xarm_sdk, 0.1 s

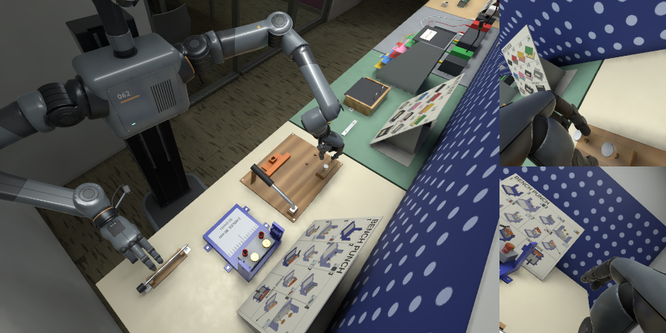R 479 -244 140, 49 8 -87, 86 13 50, 96, tips 17 -13 122, 29 106 123, 6 107 125, -13 40 67. L 558 481 105, 0 0 -100, -47 -88 0, 15, tips 17 -24 123, 25 -68 125, 6 -44 75, -13 -40 67. Base. Camera 822 -183 874, -44 40 -80, 64 77 4
right.set_servo_cartesian([479.4, -244.4, 139.6, 150.3, -0.2, 98.5])
right.set_gripper_position(850)
right.move_thumb(16.8, -13.0, 121.8)
right.move_index(29.1, 106.0, 123.5)
right.move_middle(5.6, 107.0, 124.6)
right.move_ring(-13.1, 40.0, 66.9)
left.set_servo_cartesian([558.3, 481.4, 105.2, -179.9, -0.1, -28.2])
left.set_gripper_position(135)
left.move_thumb(16.9, -24.2, 123.4)
left.move_index(25.4, -67.9, 124.8)
left.move_middle(5.6, -44.0, 74.8)
left.move_ring(-13.1, -40.1, 66.7)
base.move(0.0, 0.0, 0.0)

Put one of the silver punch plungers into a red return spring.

right.move_thumb(16.8, -12.7, 121.9)
right.move_index(29.1, 105.9, 123.5)
right.move_ring(-13.0, 40.1, 67.2)
left.set_servo_cartesian([562.6, 478.5, 92.5, -179.9, -0.1, -28.2])
left.set_gripper_position(171)
left.move_thumb(16.9, -21.2, 123.4)
left.move_index(25.4, -70.9, 124.8)
left.move_middle(5.6, -44.0, 74.2)
left.move_ring(-13.1, -40.1, 66.8)
